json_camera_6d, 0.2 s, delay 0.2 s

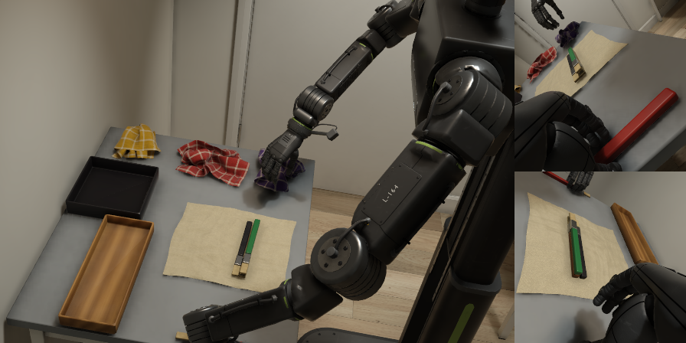R 61 10 1616, -10 77 63, -74 36 -57, 39, tips 12 13 104, 18 65 106, 3 65 105, -11 66 102, -23 67 92. L -77 344 1310, -9 74 67, -19 65 -74, 27, tips 13 -20 104, 18 -59 105, 3 -59 105, -11 -60 102, -23 -61 92. Base. Camera 1111, 11 -77 -63
{"right": {"position": [0.061, 0.010, 1.616], "rotation": [0.664, 0.524, -0.533, -0.740, 0.361, -0.568], "gripper": 0.039, "thumb": [0.012, 0.013, 0.104], "index": [0.018, 0.065, 0.106], "middle": [0.003, 0.065, 0.105], "ring": [-0.011, 0.066, 0.102], "little": [-0.023, 0.067, 0.092]}, "left": {"position": [-0.077, 0.344, 1.310], "rotation": [0.978, 0.194, -0.075, -0.185, 0.649, -0.738], "gripper": 0.027, "thumb": [0.013, -0.020, 0.104], "index": [0.018, -0.059, 0.105], "middle": [0.003, -0.059, 0.105], "ring": [-0.011, -0.060, 0.102], "little": [-0.023, -0.061, 0.092]}, "base": [0.000, 0.000, 0.000]}

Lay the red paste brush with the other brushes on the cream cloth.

{"right": {"position": [0.061, 0.010, 1.616], "rotation": [0.664, 0.524, -0.533, -0.740, 0.361, -0.568], "gripper": 0.039, "thumb": [0.012, 0.013, 0.104], "index": [0.018, 0.065, 0.106], "middle": [0.003, 0.066, 0.105], "ring": [-0.011, 0.066, 0.102], "little": [-0.023, 0.067, 0.092]}, "left": {"position": [-0.077, 0.345, 1.311], "rotation": [0.978, 0.195, -0.075, -0.186, 0.648, -0.739], "gripper": 0.019, "thumb": [0.013, -0.024, 0.104], "index": [0.018, -0.054, 0.105], "middle": [0.003, -0.054, 0.105], "ring": [-0.011, -0.055, 0.102], "little": [-0.023, -0.057, 0.092]}, "base": [0.000, 0.000, 0.000]}
